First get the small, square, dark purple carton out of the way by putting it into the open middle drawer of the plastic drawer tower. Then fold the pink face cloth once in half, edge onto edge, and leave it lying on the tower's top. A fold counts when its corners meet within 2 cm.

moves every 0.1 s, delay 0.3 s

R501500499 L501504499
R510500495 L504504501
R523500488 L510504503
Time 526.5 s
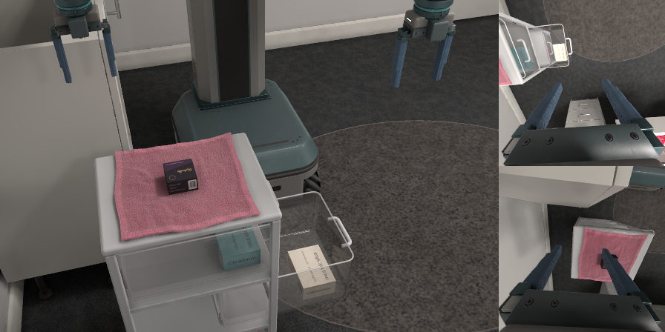C540 R417641489500600501596500527080e423578513 L581640480500600500597501526080e577578504

R536500482 L516504504
R545500477 L520504505
R549500475500501500500 L521504506
R551500474 L522504507
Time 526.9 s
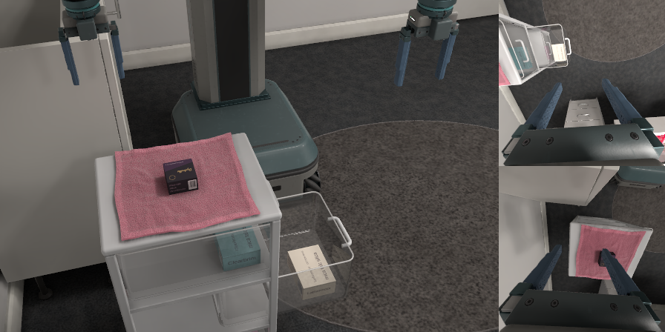C540 R424641486500600501596500527080e427578511 L583640481500600499597500526080e578578505

R550500474 L522504507
R550500474 L521504506501500500500
R544501477 L518504505
R535501482499501500500 L516504504
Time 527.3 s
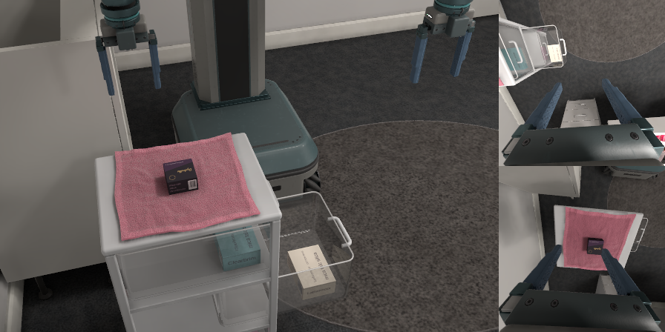C540 R445641476500600501597500526080e444578501 L592640484500600499597501526080e585578507

R522501489 L510504503
hold
R502501499
hold
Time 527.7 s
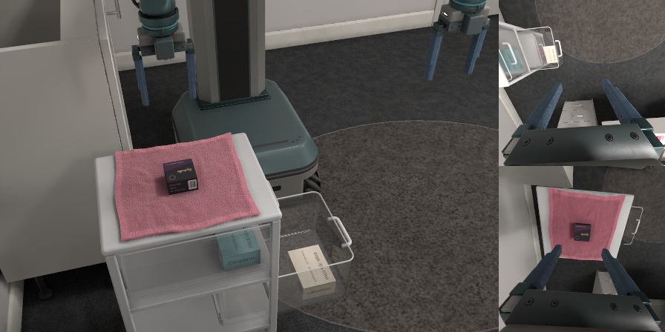C540 R462641467500600500597501525080e461578491 L599640486500600500597500526080e593578509

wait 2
L501505500
R501506499e495505501 L501509500e495505502
R501513499e495512501 L501516499e495512501
R501521499e495518501 L502524499e495518501
R501527500e495522501 L501530499e495522502
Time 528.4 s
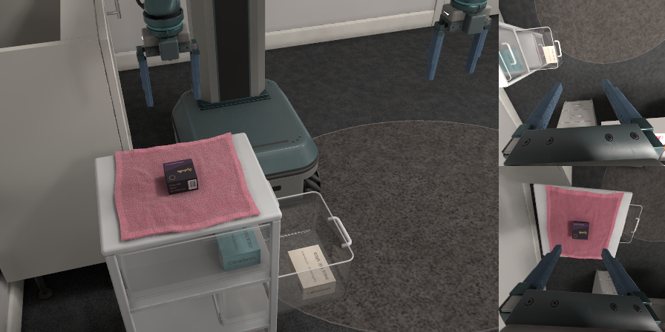C540 R463641467500600500597500525080e461578491 L599640487500600500597500526080e593578509

R501530500e496522501 L501533500e495522502
R501529500e496522501 L501532500e495522502
R501529499e496522500 L501532499e495522502
R501529499e496522500 L501533499e495522501
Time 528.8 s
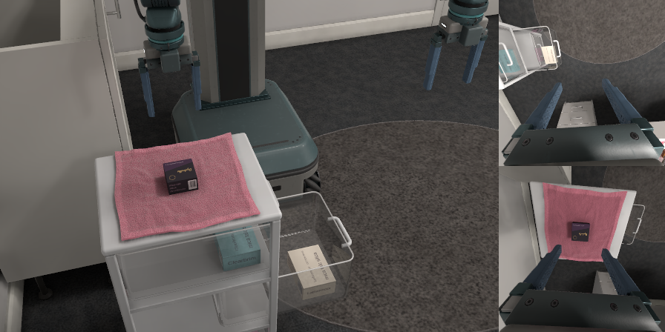C540 R463648467500600500597500525080e461586491 L600647487500600500597500526080e593586509

R501530499e496522500 L501533499e495522501
R501529500e496522501 L501532500e495522502
R501525500e496522501 L501528500e495522502
R501518499e496517501 L501521499e495517501
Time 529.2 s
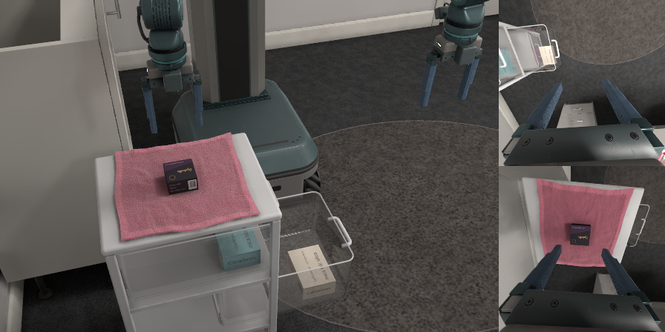C540 R463659466500600500597500525080e461598491 L599658487500600500597500526080e593598509

R501508499 L501511499
hold
hold
hold
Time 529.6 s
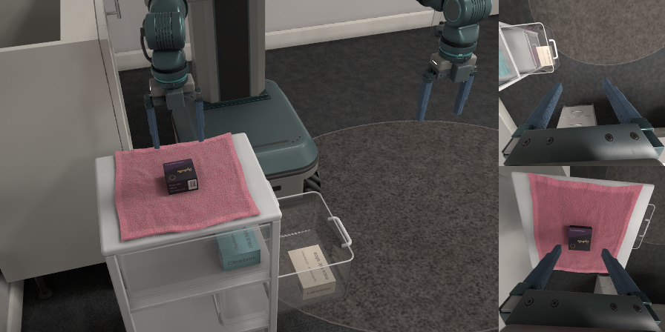C540 R463668466500600500597500525080e461605491 L600667486500600500597500526080e593605509

R499501497501499500500
R497501496501498500500
R497501496
hold
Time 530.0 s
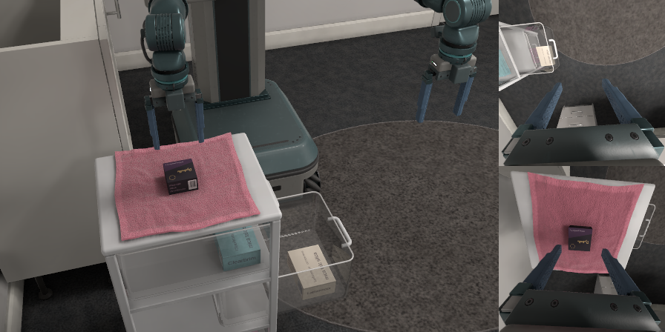C540 R463667467500600500597500525080e461605491 L599666487500600500597500526080e593605509

hold
R501501500
hold
hold
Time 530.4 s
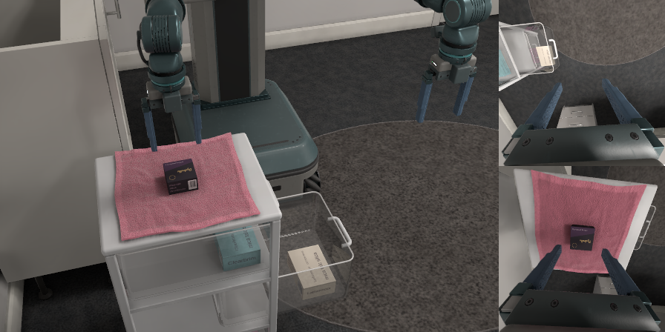C540 R461667465500600501596500527080e460605490 L600666487500600500597500526080e593605509

R502501499
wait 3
R501503499 L501506500
R501509499e496508501 L501512500e495508502
R501518500e496516502 L501521499e495516501
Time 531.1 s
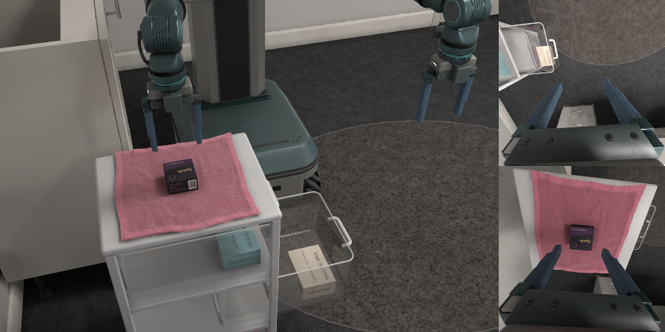C540 R462667465500600500596500527080e460605490 L599666487500600500597500526080e593605509

R501525500e496521502 L501529499e495521501
R501529499e496523501 L501533499e495523502
R501530499e496522501 L501533500e495522502
R501530500e496522501 L501533500e496522502
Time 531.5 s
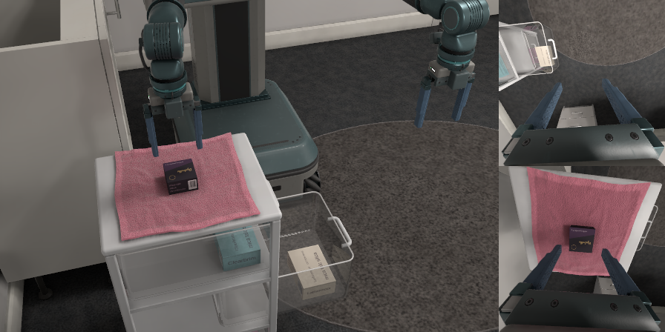C540 R462673465500600501596500527080e460611490 L600673487500600500597500526080e593611509

R501528500e496522502 L501531500e496522502
R501523499e496522501 L501526499e496522501
R501514499e496513501 L501518499e495513501
hold
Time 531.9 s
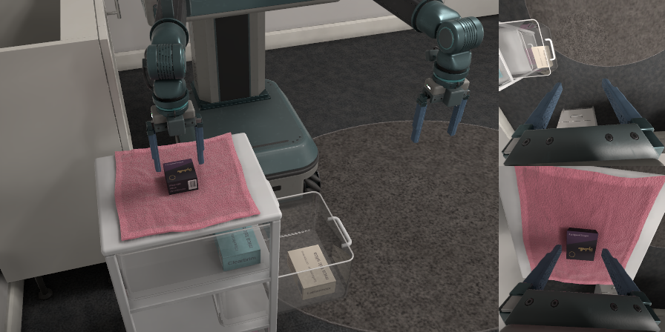C540 R462683465500600501596500527080e460621490 L600683487500600500597500526080e593621509

hold
hold
hold
R501501500500500500497
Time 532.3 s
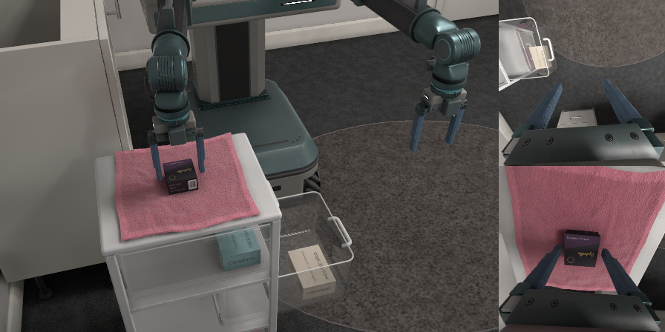C540 R462687465500600500596500527080e460625489 L600686487500600500597500526080e593625509

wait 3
R500501499500500500497
R500501499500500500497
hold
R501501500500500500497
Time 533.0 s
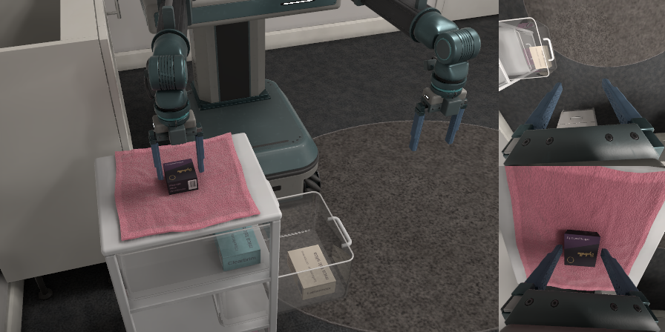C540 R462687465500600500596500527077e460624490 L600686487500600500597500526080e593624509

hold
R501501500500500500497
R501501499
R501501499500500501497
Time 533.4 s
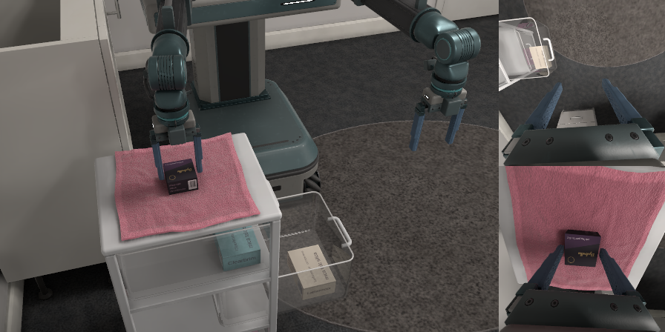C540 R462687465500600500596500527071e460624490 L600686487500600500597500526080e593624509

hold
R501501500500500500497
hold
R501501500500500500497
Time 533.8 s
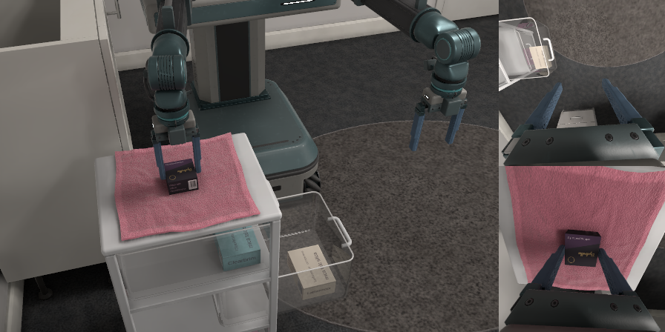C540 R462687465500600500596500527065e460624490 L600686487500600500597500526080e593624509

hold
hold
hold
R501501499501500500497
hold
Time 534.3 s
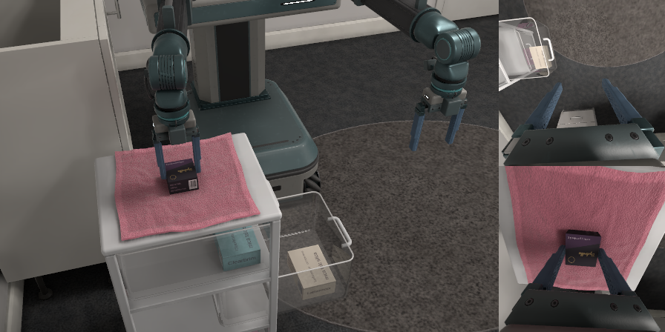C540 R462687465500600500596500527063e460624490 L600686487500600500597500526080e593624509

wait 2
R501500500 L501503500
R501494500e496493502 L501497500e495493502
R501486499e496485502 L501489500e495485501
R501482499e496481502 L501485499e495481501
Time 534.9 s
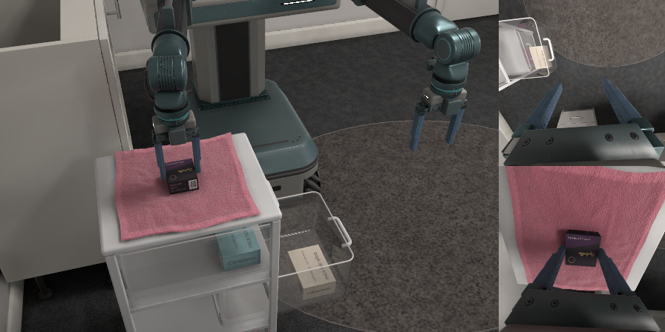C540 R462687465500600501596500527063e460624489 L600686487500600500597500526080e593624509

R501485500e496484502 L501488499e495484501
R501492500e496491502 L500496499e495491501
L500502500
L501505500
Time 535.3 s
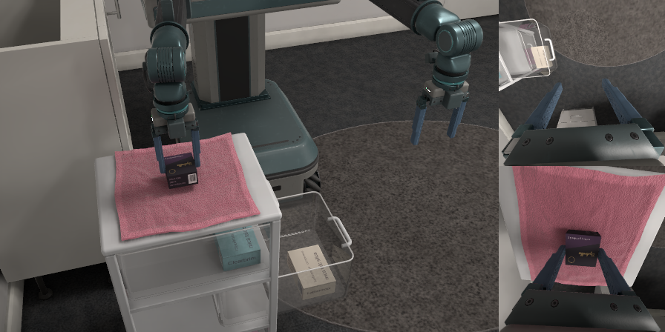C540 R462681465500600501596500527063e460619489 L600681487500600500597500526080e593619509

hold
hold
R512501506
R525501513
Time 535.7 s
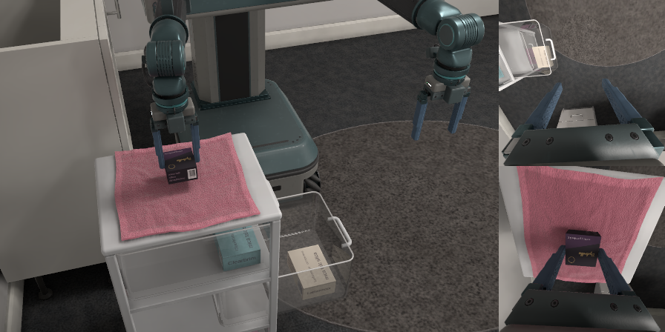C540 R462679465500600501596500527063e460617489 L599678487500600500597500526080e593617509

R535501519
R540501522
R543501524
R543501524
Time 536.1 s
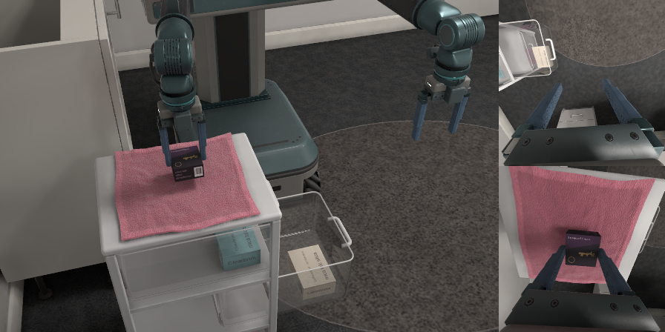C540 R467679468500600501596500527063e464617492 L600678487500600500597500526080e593617509

R543501524
R543501523499500500500
R544501523
R543502524
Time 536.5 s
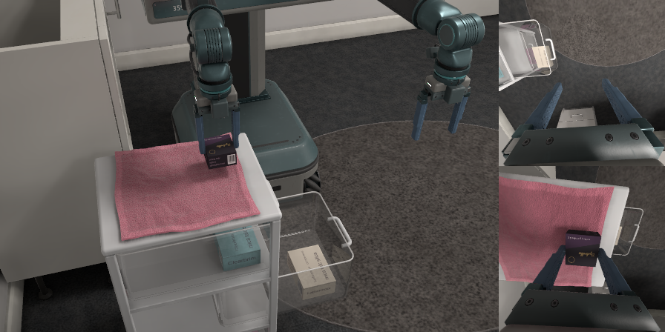C540 R484679479500600501596500527063e479617502 L600678487500600500597500526080e593617509

R542502524
R543502524
R543502523
R542502523
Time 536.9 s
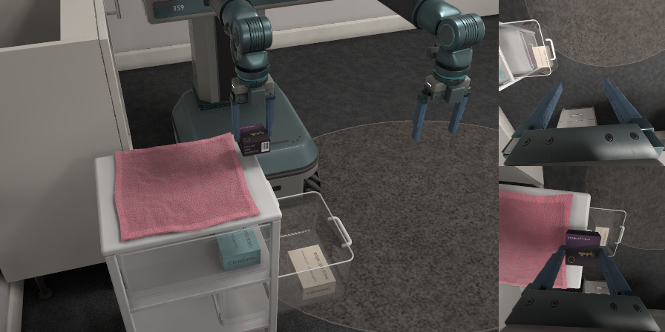C540 R505679491499600499596501527063e499617515 L600678487500600500597500526080e593617509

R534502519
R525502514
R514502507
R506502502
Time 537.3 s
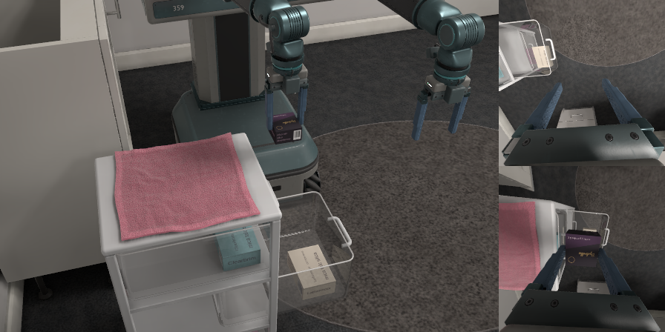C540 R521679500499600499596501527063e510617522 L600678487500600500597500526080e593617509

hold
hold
hold
R500504499 L501506499
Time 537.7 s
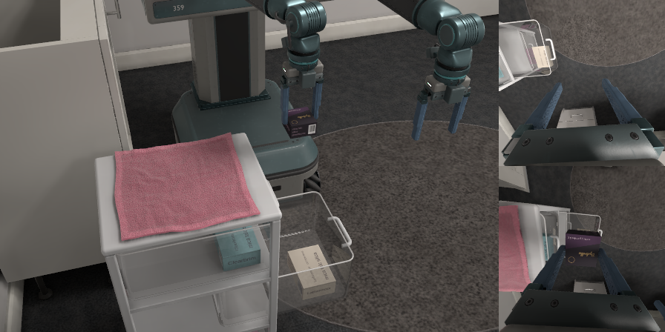C540 R528679504499600499596501527063e516617525 L600678487500600500597500526080e593617509

R501507500e496505501 L501509499e496505501
R501511500e496508502 L501513499e495508502
R501514500e496512501 L501516500e495512502
R501518499e496515501 L501520500e495515502
R501521499e496519501 L501523500e496519502
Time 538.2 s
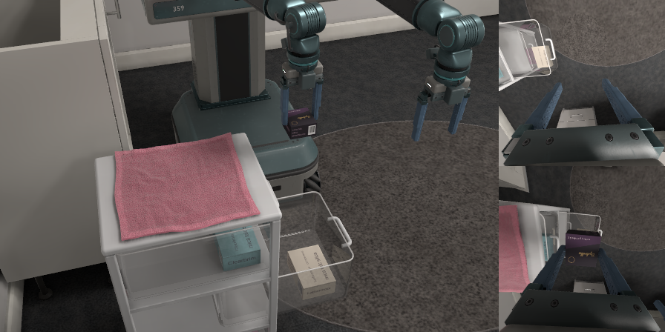C540 R528680504500600500596500527063e516619525 L600680487500600500597500526080e593619509

R501524499e496520501 L501526499e496520502
R500526500e496522501 L500528499e496522502
R500529500e496522502 L500531500e496522502
R501531500e496522501 L501533500e496522502
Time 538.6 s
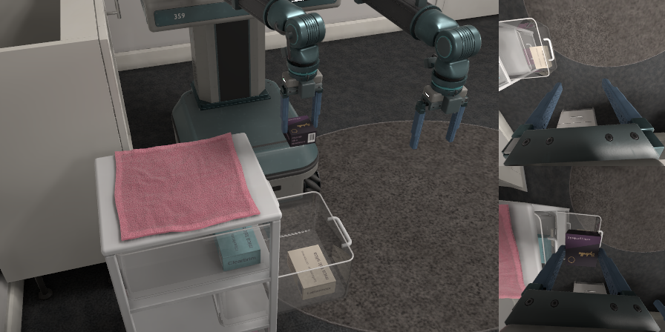C540 R528687504500600500596500527063e516627525 L600687487500600500597500526080e593627509

R501531499e497522501 L501533499e496522501
R501531499e497522501 L501533499e496522501
R501530500e496522501 L501532500e496522502
R501531500e496522501 L501533500e496522502
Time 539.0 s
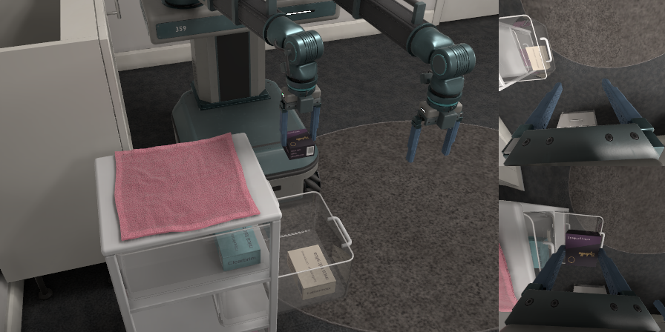C540 R528696504500600500596500527063e516634525 L600696487500600500597500526080e592634509

R501531500e496522501 L501533500e496522502
R501531499e496522501 L501533500e496522501
R501531499e496522501 L500533500e496522501
R500531500e496522501 L500533499e496522501
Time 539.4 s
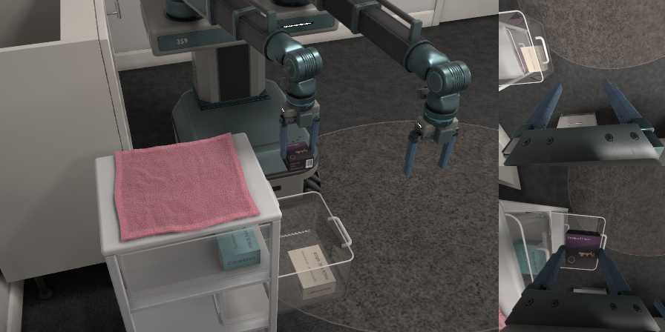C540 R528706504500600500596500527063e516644525 L600706487500600500597500526080e592644509

R500531500e496522502 L501533499e496522501
R501532500e497522501 L501534499e497522501
R501530499e497522501 L501532500e497522502
R501530500e497522501 L501532500e496522502
